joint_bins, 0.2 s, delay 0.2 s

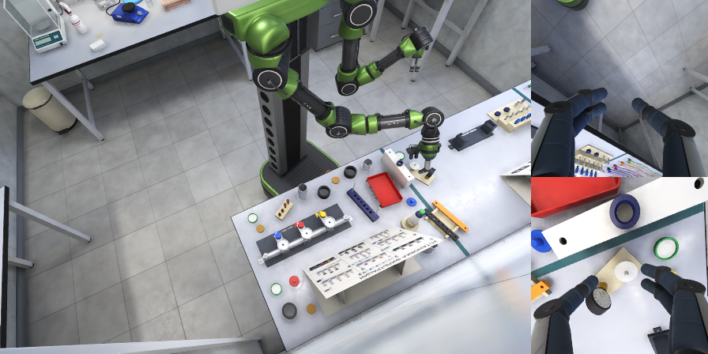R joints -42 36 67 -39 -91 -109, 582 137 80, 0 0 -100, -83 56 0, 59, tips 0 -39 146, 12 38 147, -12 38 147. L joints 51 -4 135 -40 -99 -126, 252 553 153, 9 18 -98, -51 86 11, 34, tips 0 26 145, 12 -25 146, -12 -25 146. Torso joints 603. Base. Camera 704 -709 1218, -42 25 -87, 66 74 -10

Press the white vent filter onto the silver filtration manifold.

128 127 122 128 133 132 120 128 128 128 128 128 128 128 128 128 128 128 128 128 128 128 69 128 128 128 128 128 128 128 128 128 128 128 128 128
